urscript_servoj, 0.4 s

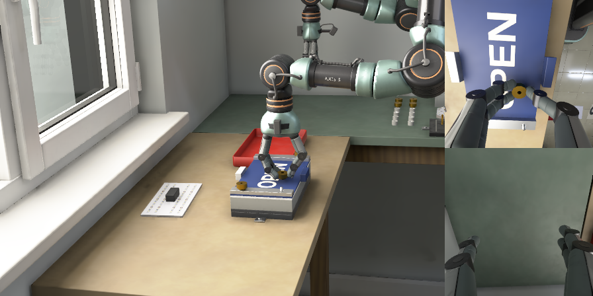R joints 5 32 103 34 -107 -83, 436 -386 159, 0 0 -100, 0 100 0, 126, tips 0 -75 146, 12 74 147, -12 74 147. L joints -6 31 101 31 -94 6, 390 387 79, 0 0 -100, -100 0 0, 15, tips 0 19 145, 12 -12 146, -12 -14 147. Torso joints 866. Base. Camera 71 1970 664, 27 -91 -31, -96 -26 -5
servoj([0.0928, 0.5653, 1.8033, 0.5902, -1.8594, -1.4423]) # right
rq_move(0) # right
set_thumb([0.000, -0.075, 0.146]) # right
set_index([0.012, 0.074, 0.147]) # right
set_middle([-0.012, 0.074, 0.147]) # right
servoj([-0.1008, 0.5461, 1.7634, 0.5475, -1.6357, 0.0981]) # left
rq_move(224) # left
set_thumb([0.000, 0.019, 0.145]) # left
set_index([0.012, -0.012, 0.146]) # left
set_middle([-0.012, -0.014, 0.147]) # left
set_torso([0.866])
set_base([0.000, 0.000, 0.0000])

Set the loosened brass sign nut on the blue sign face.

servoj([0.0937, 0.5642, 1.8024, 0.5891, -1.8599, -1.4430]) # right
servoj([-0.0996, 0.5336, 1.7435, 0.5342, -1.6206, 0.0869]) # left
rq_move(255) # left
set_thumb([0.000, 0.011, 0.142]) # left
set_index([0.012, -0.008, 0.145]) # left
set_middle([-0.012, -0.005, 0.144]) # left
set_base([0.000, 0.000, -0.0003])
